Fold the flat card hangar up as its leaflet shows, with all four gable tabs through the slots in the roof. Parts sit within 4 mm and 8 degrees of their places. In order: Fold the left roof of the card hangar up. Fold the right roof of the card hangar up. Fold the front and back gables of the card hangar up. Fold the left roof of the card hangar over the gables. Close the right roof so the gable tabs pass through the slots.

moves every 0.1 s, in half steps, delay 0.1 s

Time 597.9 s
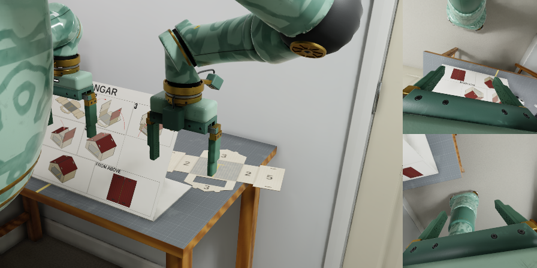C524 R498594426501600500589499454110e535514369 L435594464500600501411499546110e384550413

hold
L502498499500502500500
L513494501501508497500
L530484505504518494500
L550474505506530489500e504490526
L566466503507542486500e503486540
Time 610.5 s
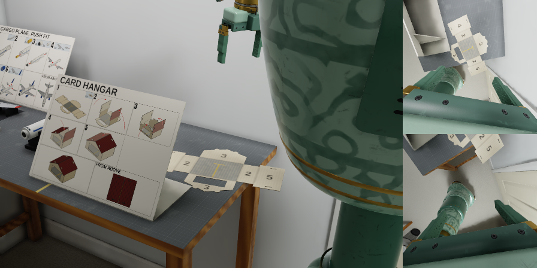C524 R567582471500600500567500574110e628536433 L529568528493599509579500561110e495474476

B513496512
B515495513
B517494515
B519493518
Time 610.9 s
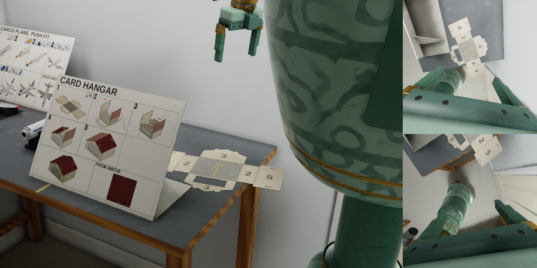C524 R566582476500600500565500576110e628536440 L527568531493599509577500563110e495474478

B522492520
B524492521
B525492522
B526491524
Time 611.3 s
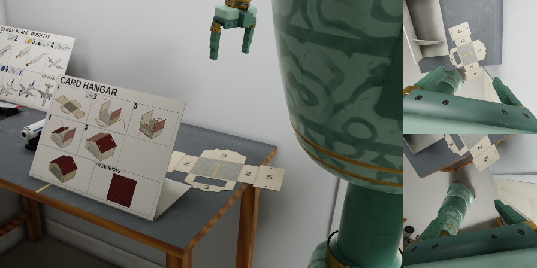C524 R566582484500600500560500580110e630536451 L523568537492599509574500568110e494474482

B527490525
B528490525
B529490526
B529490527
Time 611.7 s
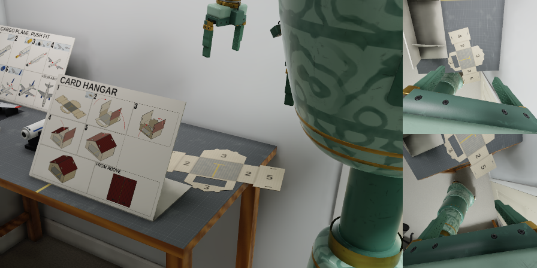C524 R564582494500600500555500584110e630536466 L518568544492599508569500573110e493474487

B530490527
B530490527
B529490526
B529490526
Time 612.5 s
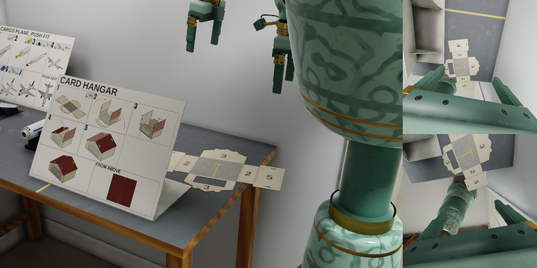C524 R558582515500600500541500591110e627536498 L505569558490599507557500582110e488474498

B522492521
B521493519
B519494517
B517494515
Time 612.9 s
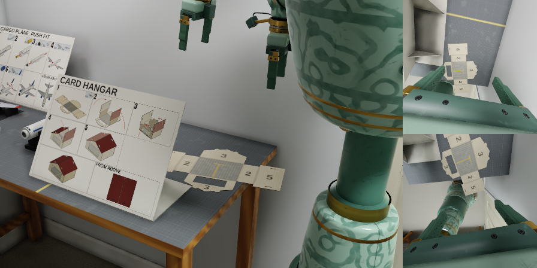C524 R555582523500600500536500593110e625536510 L499569562490599506552500586110e486474501

B515495513
B512496511
B509496509
B506497506
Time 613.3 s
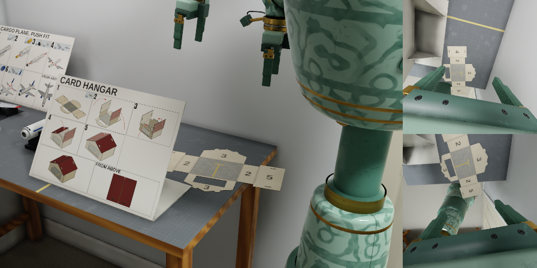C524 R552583529500600500532500595110e623536518 L495569565490599506548500588110e485474504

B504499503
hold
hold
hold
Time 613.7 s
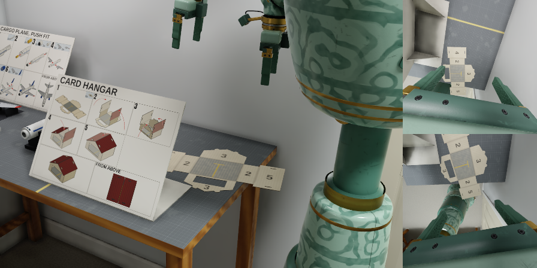C524 R551582530500600500531500595110e622536520 L494569566490599505547500588110e484474505

hold
hold
R500502500 L500502500
R500510500e500508504 L500510500e490528492
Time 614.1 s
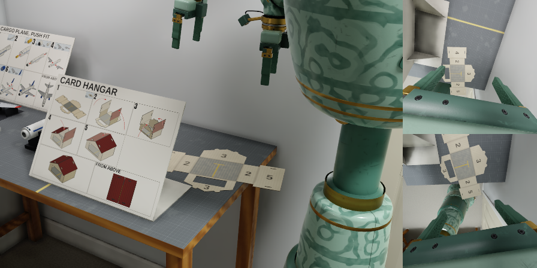C524 R551582530500600500531500595110e622536520 L494568566490599506547500588110e484474505

R501520498e501518509 L501520498e484550487
R501532498e502528511 L499532497e482562486
R500540500e501534509 L500540500e487566489
R502550501e502538507 L500550500e490572492
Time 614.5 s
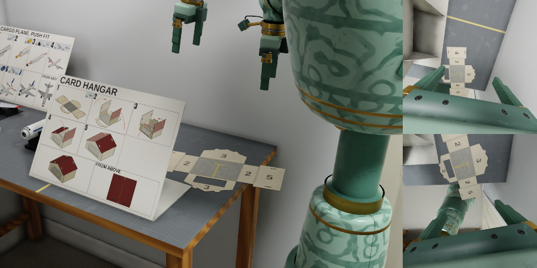C524 R551587530500600500531500595110e623539522 L494573566490599505547500588110e482483503

R500552500e502540505 L503552499e492570493
R501550498e502540505 L503550499e494566493
R501540498e502538507 L500542500e493556495
R501538498e502538507 L500540500e495552496
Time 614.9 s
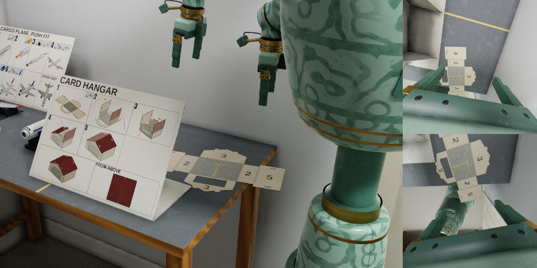C524 R551598530500600500531500595110e623547523 L494583566490599505547500588110e480497501

R500540500e500540506 L501540498e495552496
R500540500e500540506 L501542498e495552496
R500540500e500540506 L500542500e495554496
R501540498e500540506 L500540500e494552498
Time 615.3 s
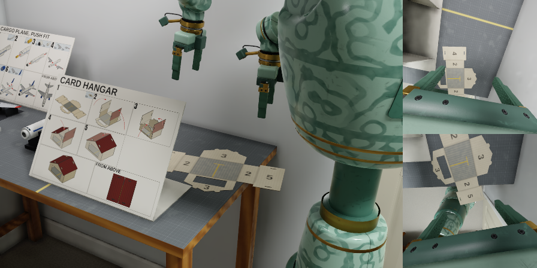C524 R551606530500600500531500595110e623556524 L494592566490599505547500588110e479508500

R501542498e502540507 L501542498e494552498
R500544500e501540509 L501542498e494554498
R500544500e501542509 L501544498e494556498
R500542500e501542509 L500542500e494554498
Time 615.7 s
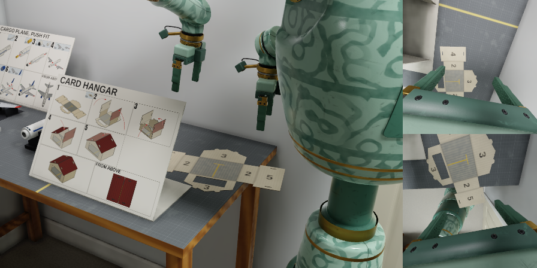C524 R551615530500600500531500595110e623564526 L494601566490599505547500588110e478520500

R501544498e501540509 L502544501e496556499
R501542498e501538509 L500542500e496554499
R503540499e501538509 L501540498e494552498
R502538501e500538511 L500538500e494550498
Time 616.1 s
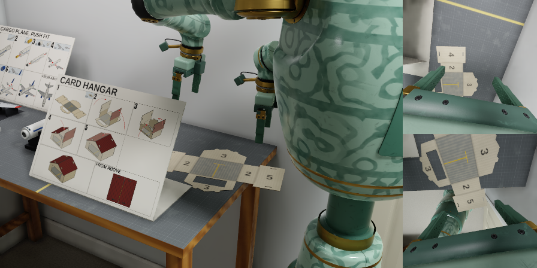C524 R551625530500600500531500595110e623573527 L494611566489599505547500588110e477531499

R500540500e499538513 L501540498e494554498
R500538500e499536515 L503538499e493554497
R500532500e500534517 L501534498e493552497
R501522498e499526519 L500522500e493544497
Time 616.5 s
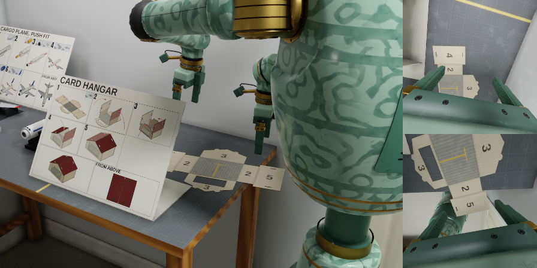C524 R551633530500600500531500595110e624581530 L494619566489599505547500588110e475542499

R500498500 L501498503e502498501
L503518499
hold
R500500500
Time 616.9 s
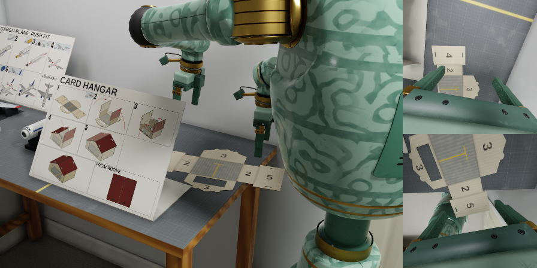C524 R552634530500600500531500595110e624582530 L494620566489599505547500588110e475544499

hold
hold
Re499514487
Re499526470
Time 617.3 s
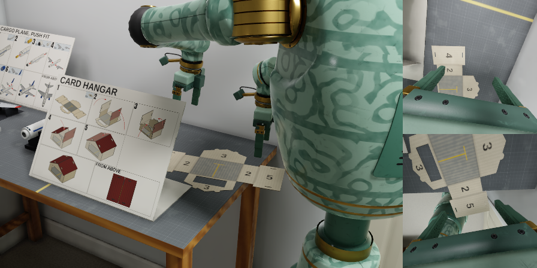C524 R552634530500600500531500595110e624582530 L494620566489599506547500588110e475544498

Re496532460
Re495526464
hold
hold
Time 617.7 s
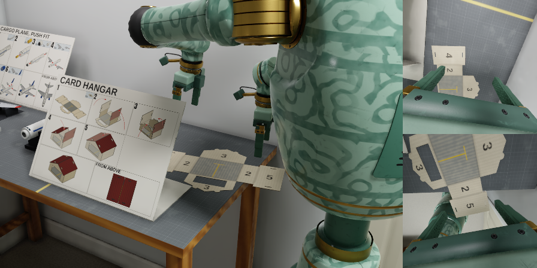C524 R552634530500600500531500595110e623587524 L494620566489599506547500588110e475544498

hold
hold
Le502486507
Le502466511
Le504456517
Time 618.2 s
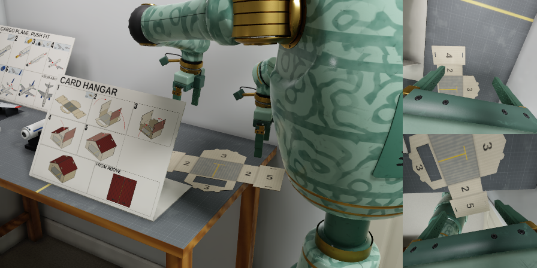C524 R551634530500600500531500595110e623588523 L494620566489599506547500588110e475543499

Le508454518
Le509458516
Le512458518
L501500498e516458519
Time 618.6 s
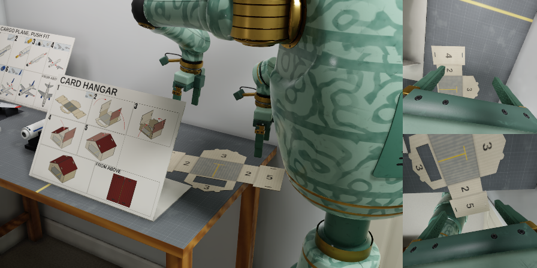C524 R552634530500600500531500595110e623588523 L494620566490599506547500588110e477534502

L500498500e514468514
Le505488504
hold
hold
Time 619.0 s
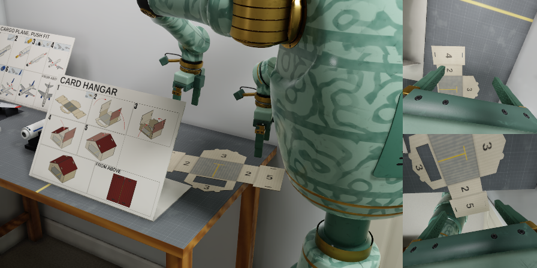C524 R552634530500600500531500595110e623588523 L494620566490599506547500588110e479528505

hold
hold
Re496510481
Re494520466
Re492520465
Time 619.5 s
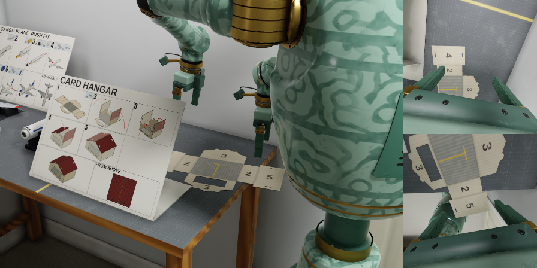C524 R551634530500600500531500595110e623588522 L494620566490599506547500588110e479528505

hold
hold
hold
R493514502
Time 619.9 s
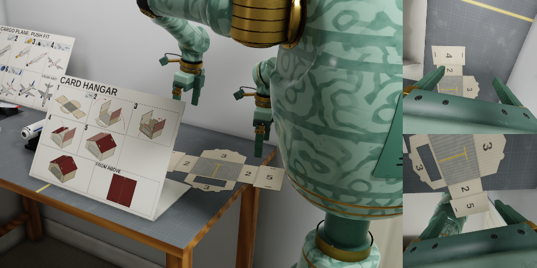C524 R551634530500600500531500595110e622591517 L494620566490599506547500588110e479528505

R484530502497498501500
R475544503
R470550506495498502500
R473546504
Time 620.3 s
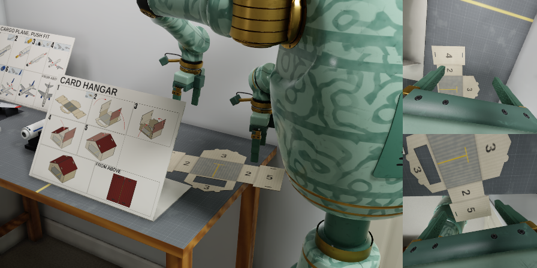C524 R549640531500600499530501595110e619590517 L494620566490599506547500588110e479528505

R480536503
R489520502499500502500
hold
hold
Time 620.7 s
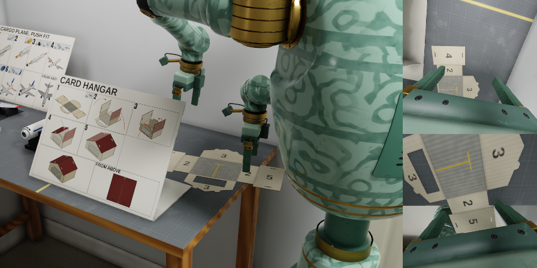C524 R544648532499600496529504596110e615588516 L494620566490599506547500588110e479528505

hold
R501520498499500502500
R499538497497498501500
R501540498
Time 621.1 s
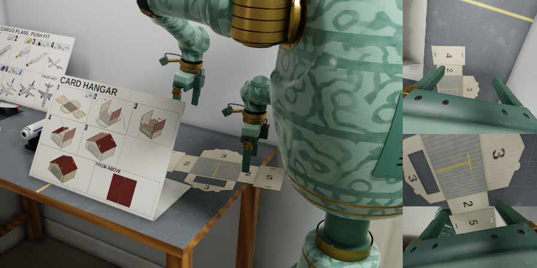C524 R544649532498600496529504596110e615588516 L494620566490599506547500588110e479528505

R499528497
R498514493
R497504490
R498504489502500501500
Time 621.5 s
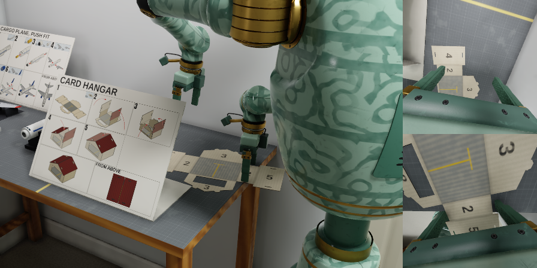C524 R544655531499600496528504596110e613588515 L494620566490599506547500588110e479528505

R497506490504500500500
R498506493505500498500
R500506496504500500500
hold
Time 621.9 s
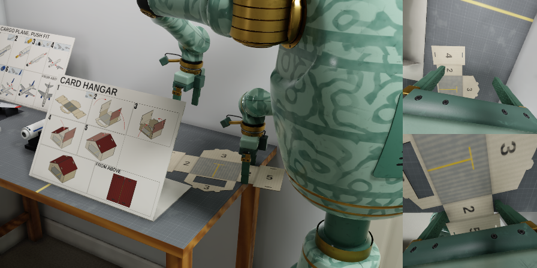C524 R544656530500600500528500596110e613589514 L494620566490599506547500588110e479528505

hold
R501504496501502498496
hold
R501504498503500499496
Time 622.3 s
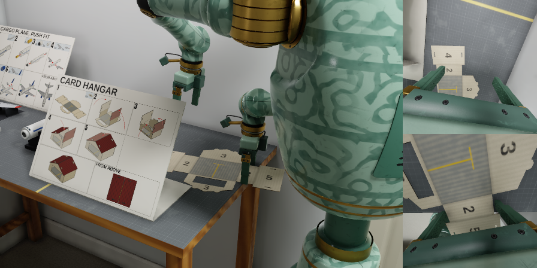C524 R543656530500600500529500596107e613589514 L494620566490599505547500588110e479528505

hold
R503504499501500498496
hold
R501504498503500499496
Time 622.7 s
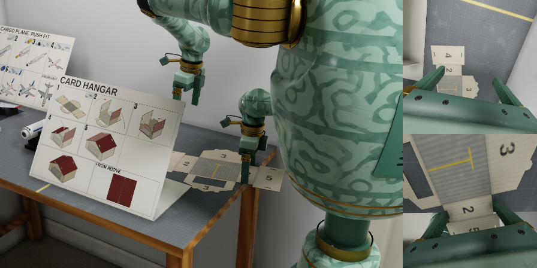C524 R543656530500600500529500596100e613589514 L494620566490599506547500588110e479528505

hold
hold
hold
R498502493496502500513
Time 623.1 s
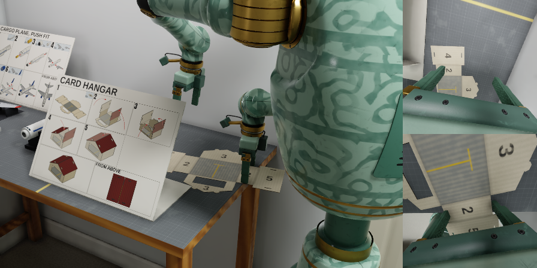C524 R543656530500600501529499596097e613589514 L494620566490599506547500588110e479528505

R497500490492502503500
R498500493495500502500
hold
hold
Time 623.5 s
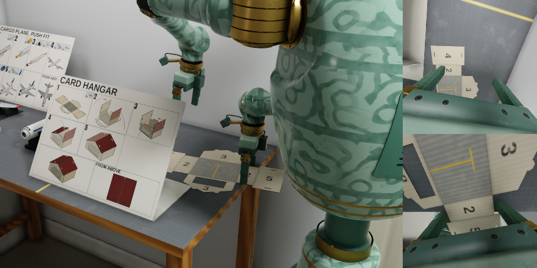C524 R543655529499600498529503596110e613589514 L494620566490599506547500588110e479528505

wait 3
R499502497497500501500
R500502496
R500504496500500500500
R500506496504500500500
R500506496505500498500
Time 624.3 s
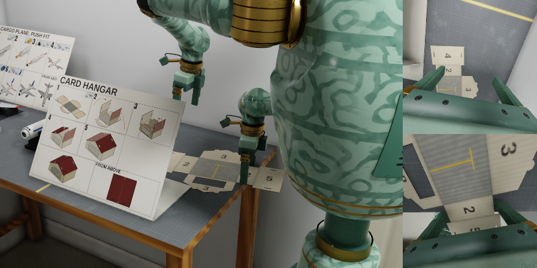C524 R543656529499600498530502596110e613589514 L494620566490599506547500588110e479528505

R500506496505500498500
hold
R501506498502500501500
hold
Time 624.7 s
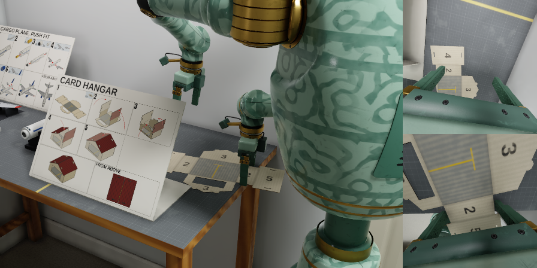C524 R543656529501600502529498596109e612589513 L494620566490599506547500588110e479528505

hold
R501504498503500499496
hold
hold
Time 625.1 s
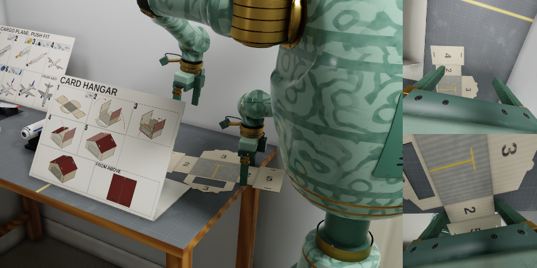C524 R543656529500600501529499596108e612589513 L494620566490599506547500588110e479528505

R501504498503502499496
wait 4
R507502503503504499500 L490512503500500500460
R514502508501510498500 L483526506500500500460
R522500515501514498500 L477538510500500500460
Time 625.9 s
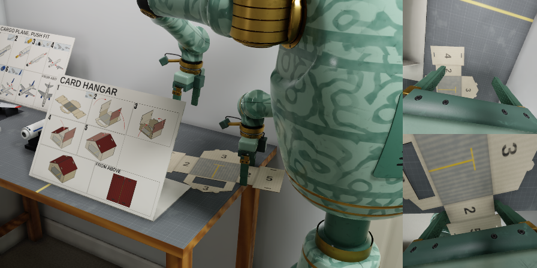C524 R543656529500600502530498595107e613589513 L493621566490599506547500588092e479529505

R528500522503516499500 L473544515500502500460
R528500522502516501500 L469548514502502501460
R528500522501516498500 L469548514502500501470
R522500515501514498500 L472540513
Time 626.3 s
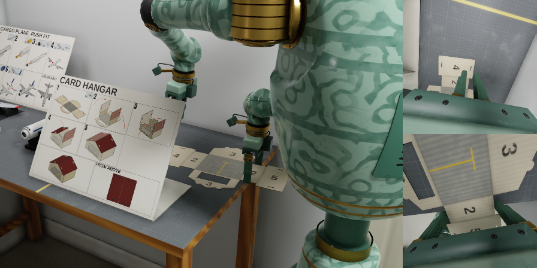C524 R548656532500600502540498591107e617591514 L488630569490599505548500588012e481537506

R517500511500512500500 L479532509
R510500506 L490516505
L496506500
hold
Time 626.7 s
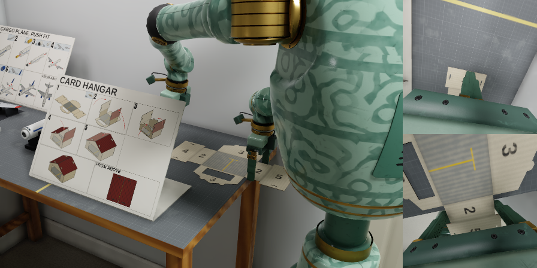C524 R552656535500600502548498588107e620592515 L483637571490599505548500588000e484544507

hold
R500500500501500498510
L500498500
R500496500
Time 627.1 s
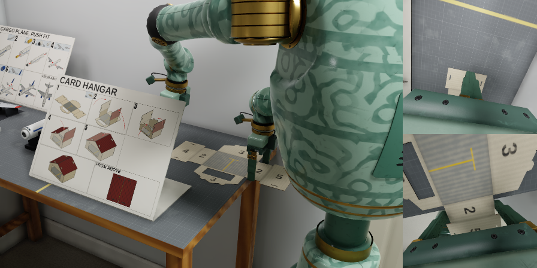C524 R552656535501600502548498588110e620592515 L483637571490599506548500588000e484544507

R501480498
R497460501
R481432510497500501500
R465418519497500503500e471474521 L501500498500502500500
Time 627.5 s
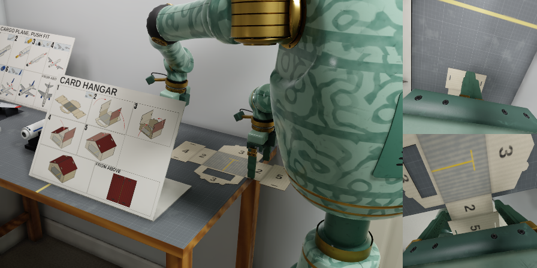C524 R552652535501600502548498588110e620592515 L483637571490599506548500588000e484544507

R473442515
R489476506
R500496500498500499500
hold
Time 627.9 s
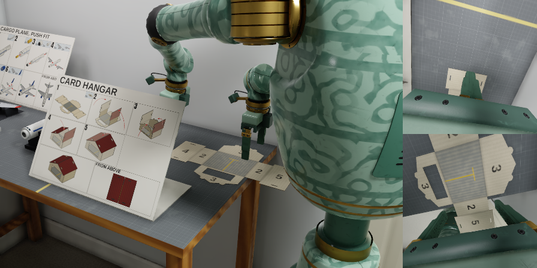C524 R547641538500600501548500588110e616588518 L483637571490599506548500588000e484544507

R501500498 L500498500
hold
hold
hold
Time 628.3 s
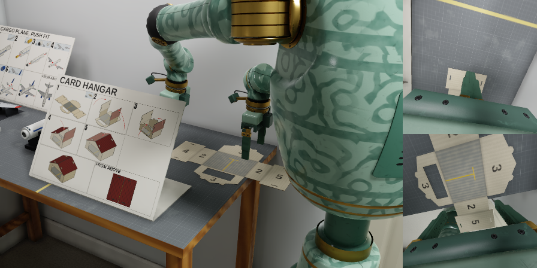C524 R547641538500600500548500588110e616588518 L483637571490599506548500588000e484544507

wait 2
R490508505500502500460 L503516499
R477518510500502500460 L503534499
R473536513500500500460 L503552499
R479548511502500501460 L502560501
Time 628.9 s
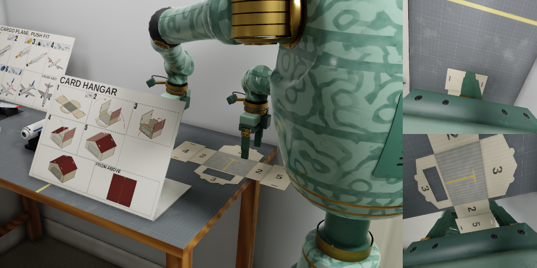C524 R545643539500600500548500587071e613587518 L483640571490599506548500588000e486547507

R490548505502500501460 L503556499
R496542500501500503468 L503544499
R500530500 L500530500
R500522500 L500522500
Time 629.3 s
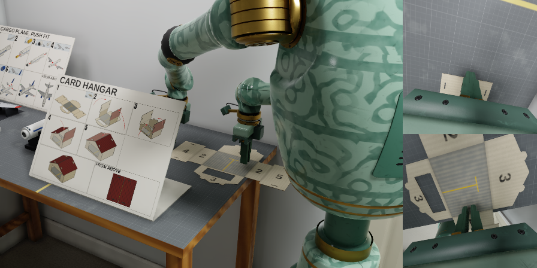C524 R542652540500600500548500588000e609584517 L483652571490599505548500588000e494557508

R498516499500500500500 L500516500
R500512500 L502510501
hold
hold
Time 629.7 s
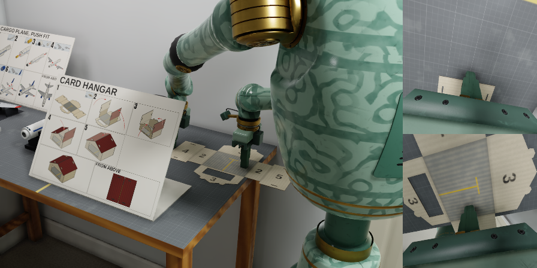C524 R542656540500600500548500588000e608584517 L483655571489599506548500588000e498561508

L508504495498500495500
R501508498 L517502489495500492500
L517502489497500492500
L513502494498500495500
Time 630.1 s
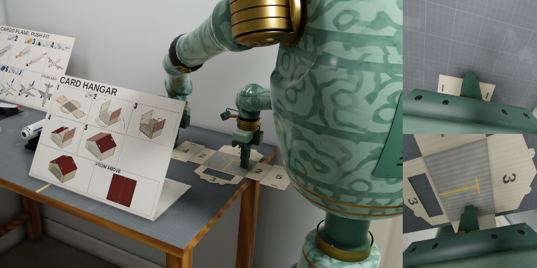C524 R542656540500600500548500588000e608584517 L484655570492600504548500588000e497561508

R500508500
hold
L511498498
L510494497499500497500
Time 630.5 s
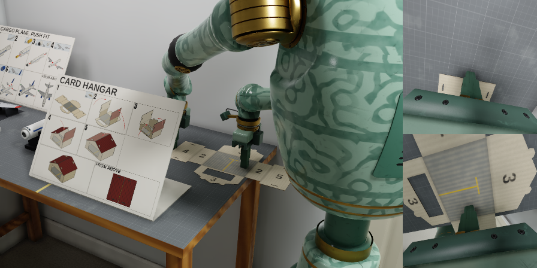C524 R542656540501600500548500588000e608584517 L484655570493600504548500588000e497561508

L511486498
L511482498e481474504
L514476497498500495500e480472503
L515474495496500494500
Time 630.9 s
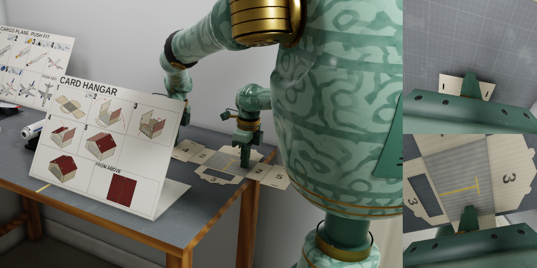C524 R542656540501600500548500588000e608584517 L484652570493600504548500588000e494558508

L517474494496500494500
L516480493498502495500
L502500501500500500500
L491522507504500506500
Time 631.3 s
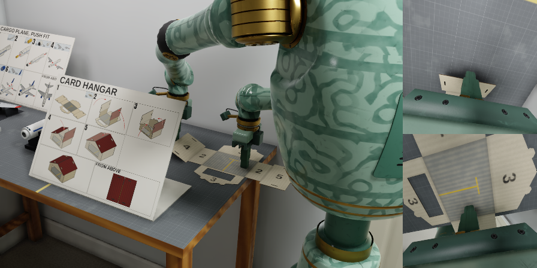C524 R542656540500600500548500588000e608584517 L486647569495600503548500588000e490553507

L486534509503500508500
L489536506502500505500
L494522504503500503500
L497508501
